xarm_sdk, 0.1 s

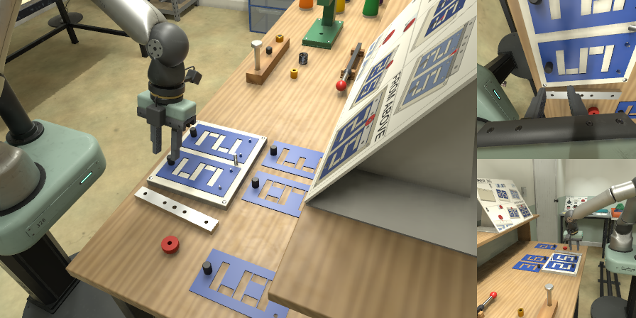R 339 191 85, -7 -27 -96, 100 -3 -6, 36. Base. Camera 745 -244 600, -34 63 -70, 91 42 -6
arm.set_servo_cartesian([338.6, 190.8, 84.9, -176.3, 15.7, 89.1])
arm.set_gripper_position(278)
base.move(0.0, 0.0, 0.0)

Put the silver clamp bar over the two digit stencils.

arm.set_servo_cartesian([346.9, 176.6, 85.2, -176.6, 12.6, 104.0])
base.move(0.0, 0.2, 0.0)
